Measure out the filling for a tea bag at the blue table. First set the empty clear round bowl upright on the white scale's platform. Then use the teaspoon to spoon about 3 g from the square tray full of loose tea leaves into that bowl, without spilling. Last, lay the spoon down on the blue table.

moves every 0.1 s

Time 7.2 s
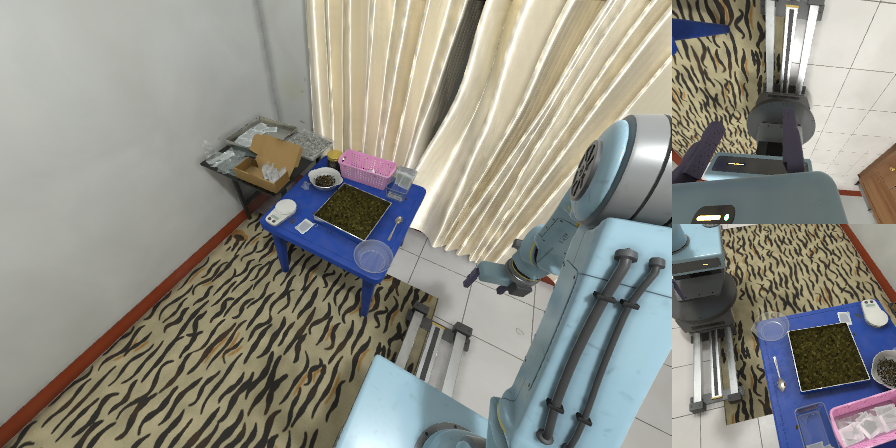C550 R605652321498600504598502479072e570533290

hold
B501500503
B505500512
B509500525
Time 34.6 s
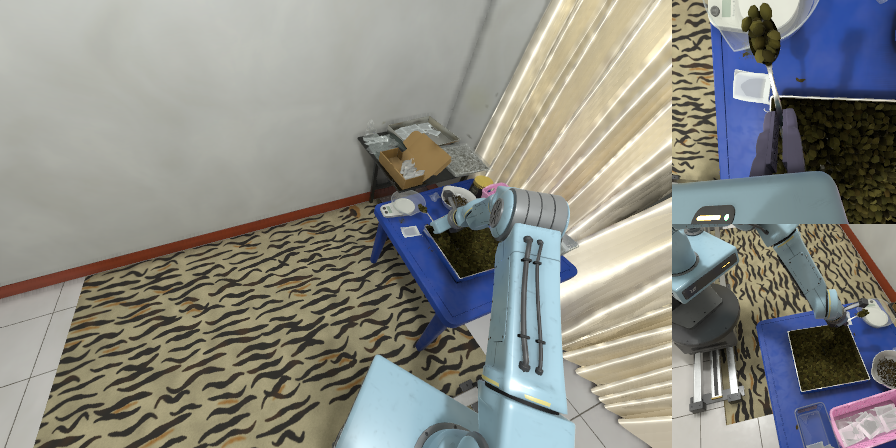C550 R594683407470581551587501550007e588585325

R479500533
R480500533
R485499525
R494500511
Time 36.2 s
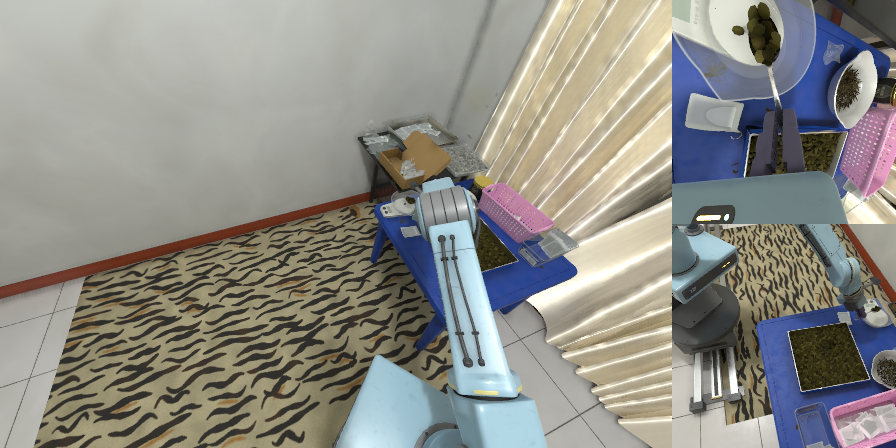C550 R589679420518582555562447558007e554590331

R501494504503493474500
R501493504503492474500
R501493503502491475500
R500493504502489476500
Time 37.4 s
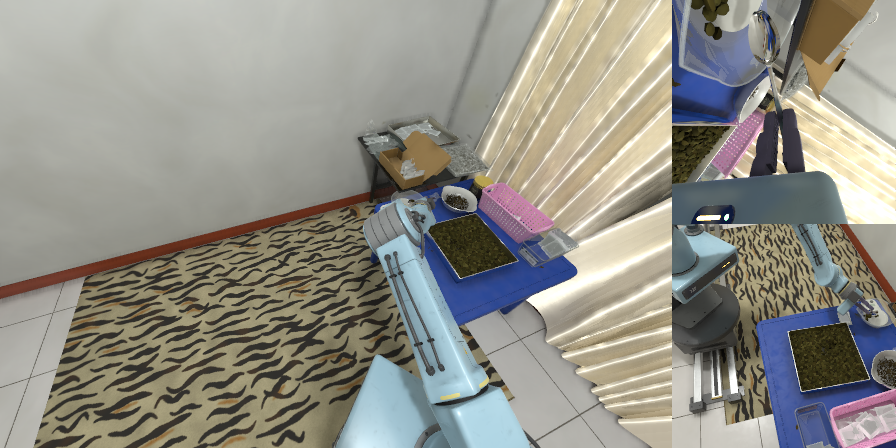C550 R588671425544533583454429553007e530602330

R496496503501487482500
R497497502501491486500
hold
R501501500501501502500
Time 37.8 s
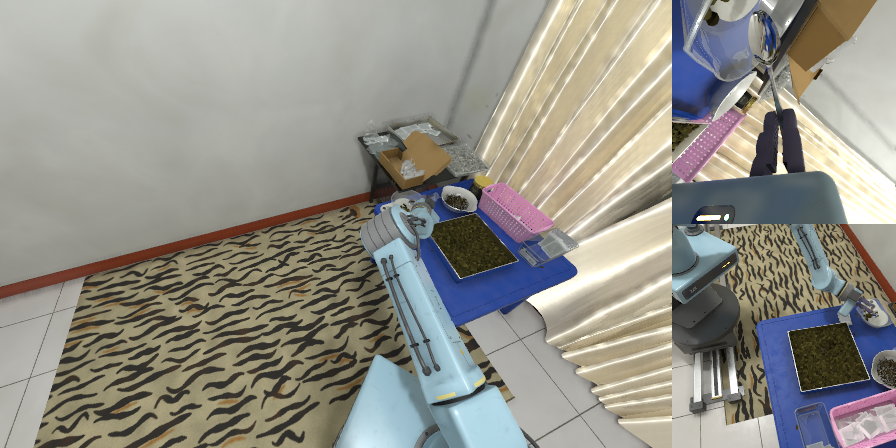C550 R587670426538523590434439544007e529606330

R503502497502510514500
R505503494503517524500
R504503493504519529500
R505504493504518531500
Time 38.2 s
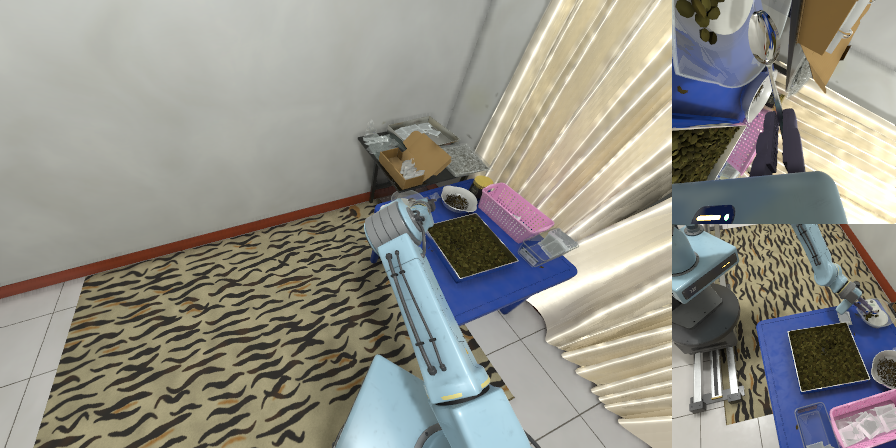C550 R589672424548535581471420552007e531601330

R504505494503517532500
R505506494502515532500
R503507495502513533500
R503507495502511533500
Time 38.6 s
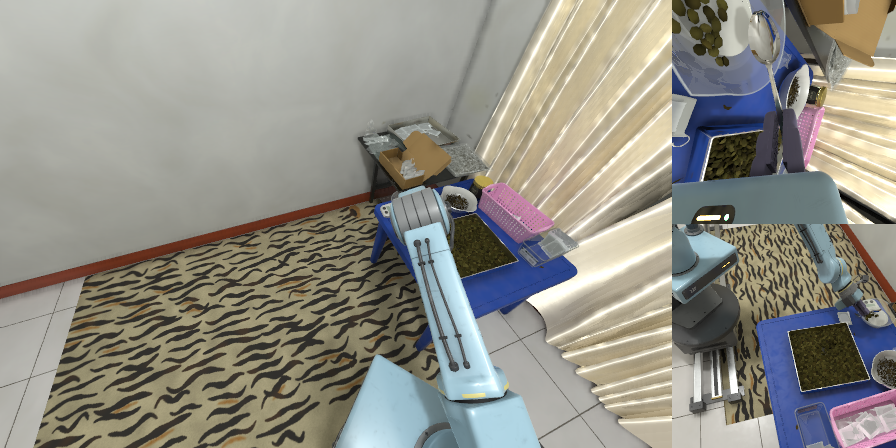C550 R590674421543555572523416550007e542591330

R503507496502510534500
R502506496502509532500
R501502498502505520500
hold
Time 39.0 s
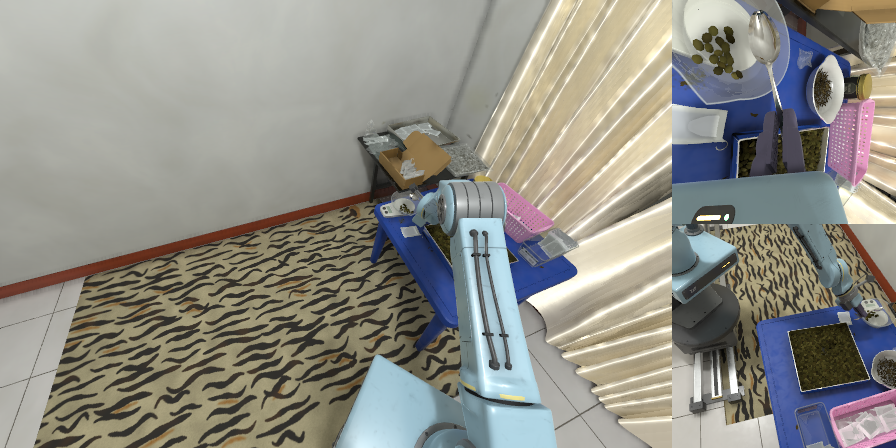C550 R591676420528566570557430543007e563583329

hold
hold
hold
hold
R520501483493503506500
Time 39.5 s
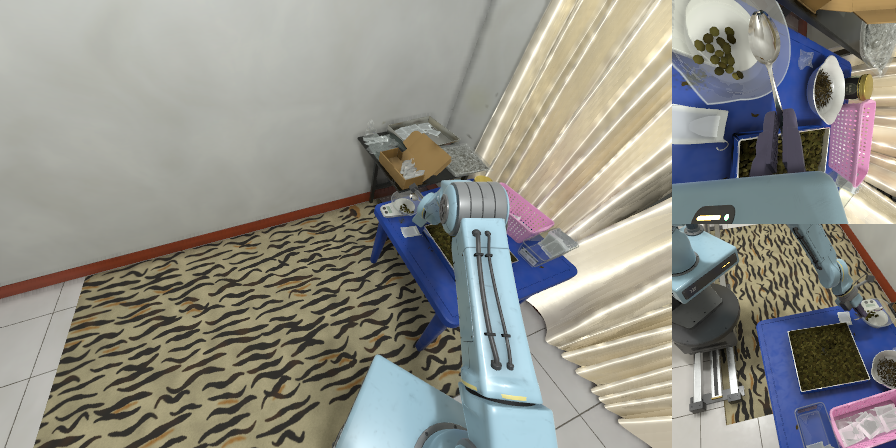C550 R591676419527567569558431544007e564583329

R540501465485506512500
R549498457483506514500
R547499457482506514500
R548499456482507514500e527491490
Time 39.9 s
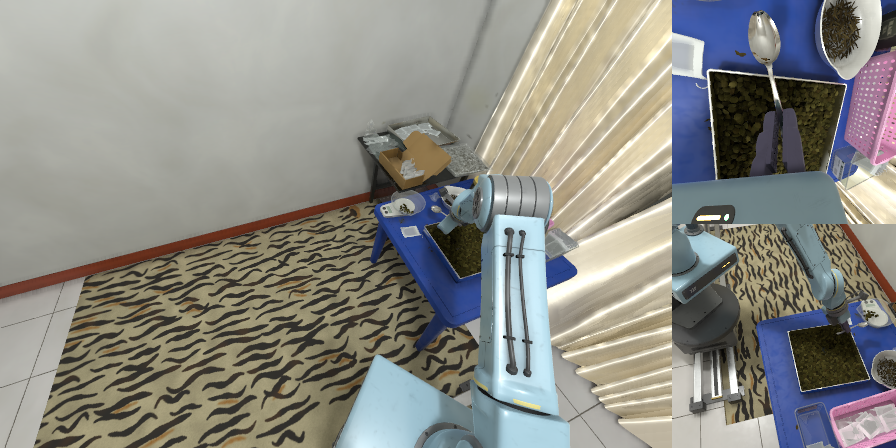C550 R611676402517586548573457552007e575576325

R547499457482507514500e529496491
R548498456482507514500e531501492
R546498457482507514500e532507493
R544501458482506512500e530513495
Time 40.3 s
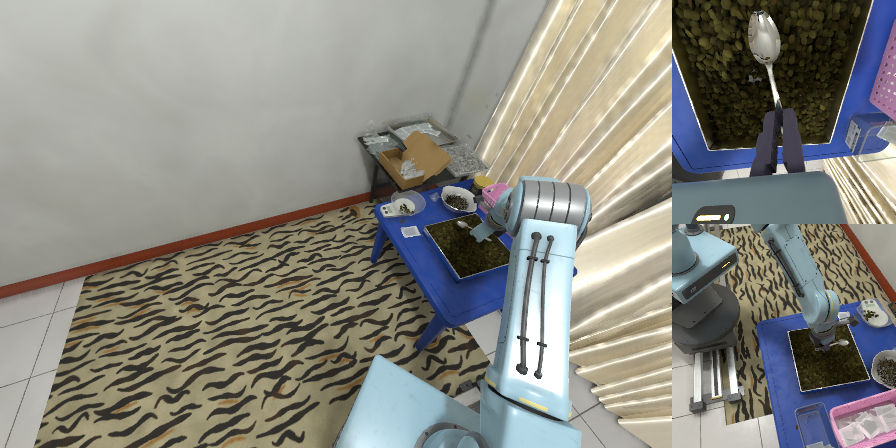C550 R631676384502597522584486552007e588576321

R540504461482506509500e526518497
R529513469484504503500
R519521478486502498500
R506523492491501497500
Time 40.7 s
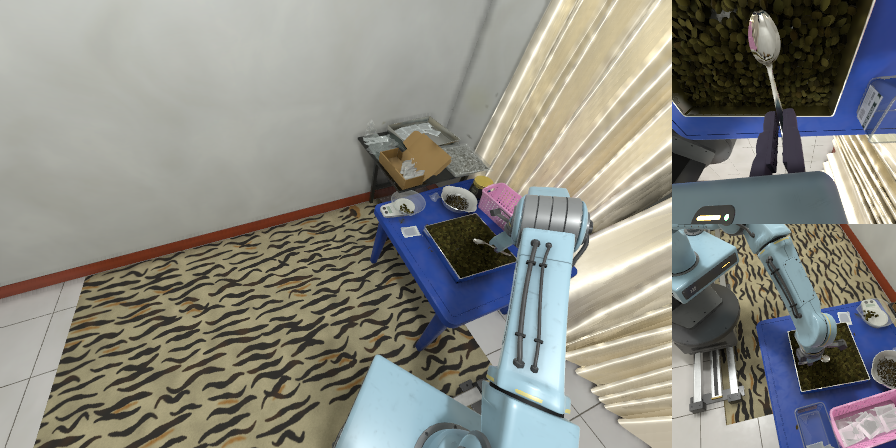C550 R642682372499600500587500549007e596585322

R499521502496500498500
R495518509
R493517512502500501500
R492514514506500503500
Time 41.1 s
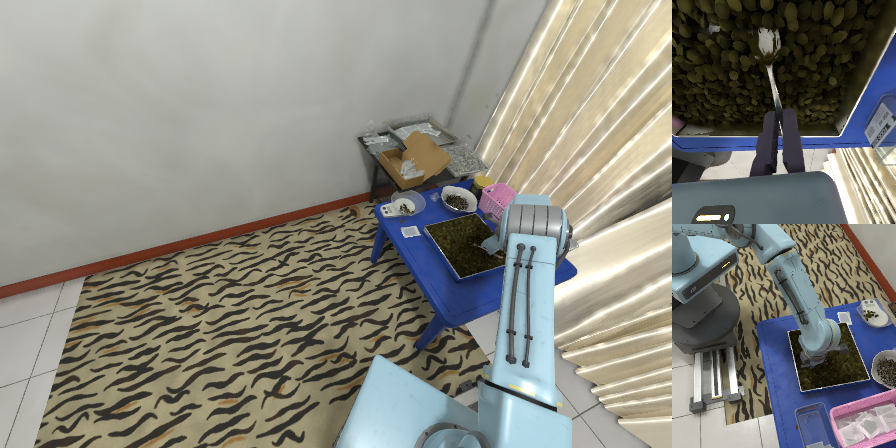C550 R640690376499600501587500549007e595594324

R492511515509500505500
R491509516511500506500
R492509515512500506500
R494507511513500507500
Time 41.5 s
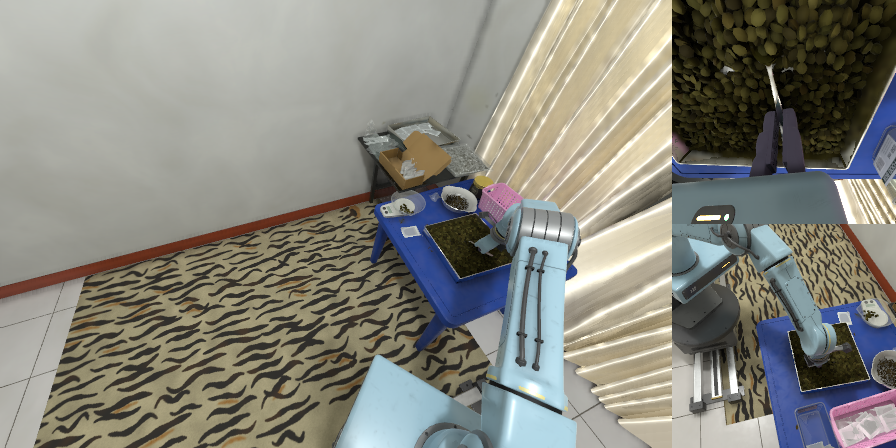C550 R636694383490598517587500549007e599595323

R496504507514500508500
R497500505515499509500
R497498504516499509500
R496495503516500509500
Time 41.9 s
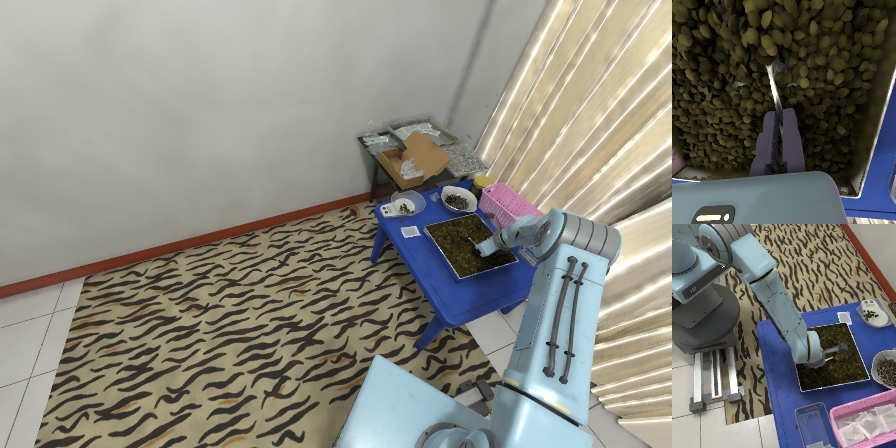C550 R635694385478590538587500549007e610593316

R494492502515500509500
R488490502511500507500
R481489502508500504500
R474490503504500502500
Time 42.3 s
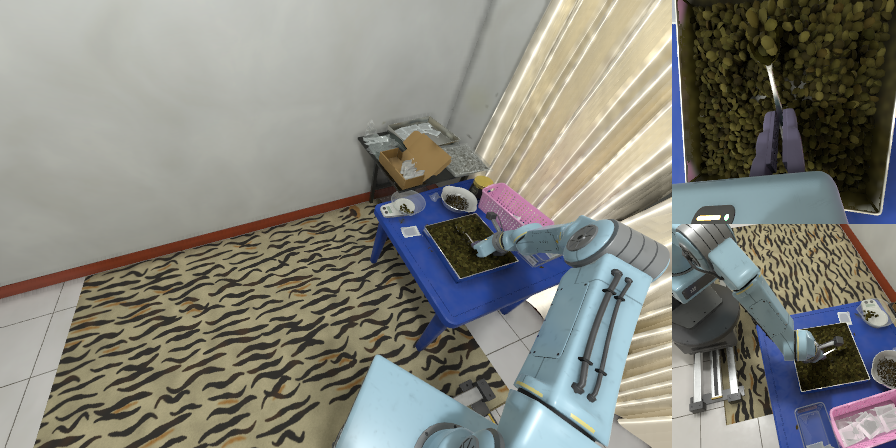C550 R629689386471581551587500549007e619590309

R473492503
R470493504
R471492503
R470492503
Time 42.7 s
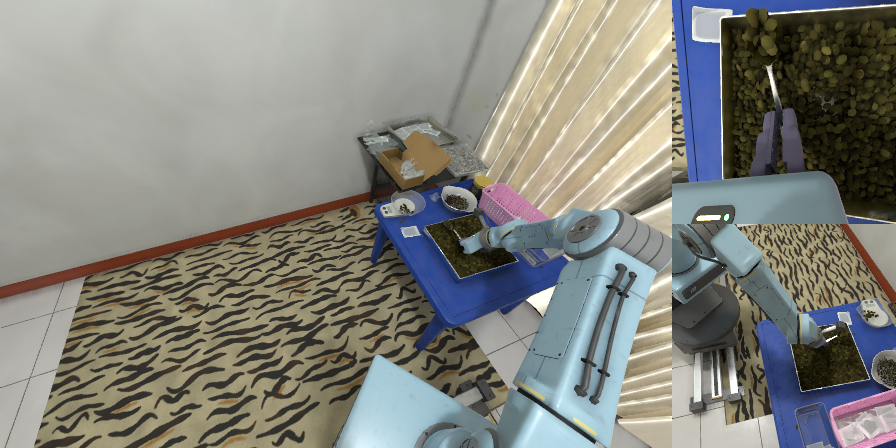C550 R616686387471581551587500549007e616584309

R470492505
R472494508
R474495513
R476497521
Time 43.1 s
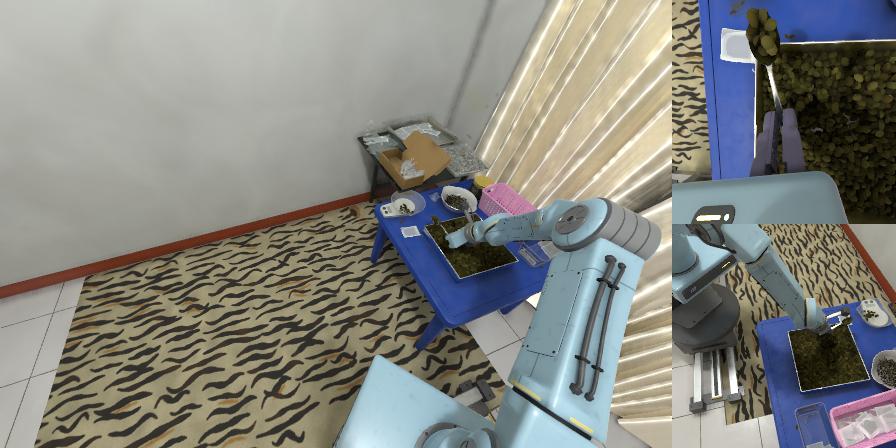C550 R605684390471581551587501549007e610580312

R479499527
R481500531
R481499532
R480500533
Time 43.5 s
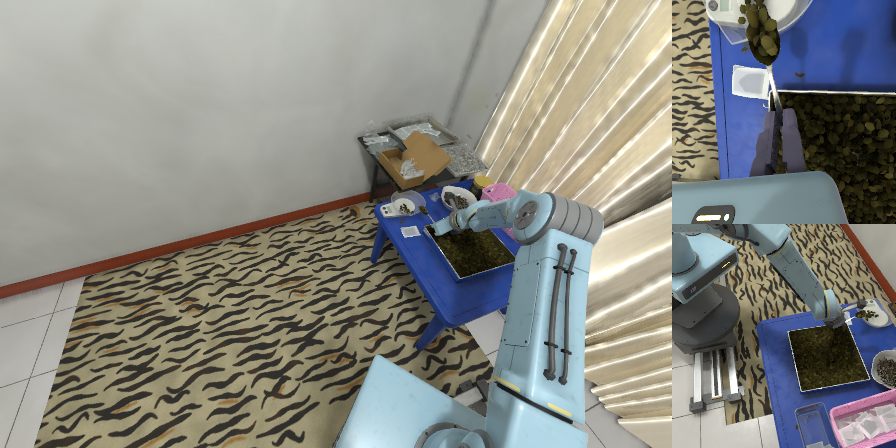C550 R595683405471581551587501549007e598585320

R481500532
R481500532
R482499530
R489500518
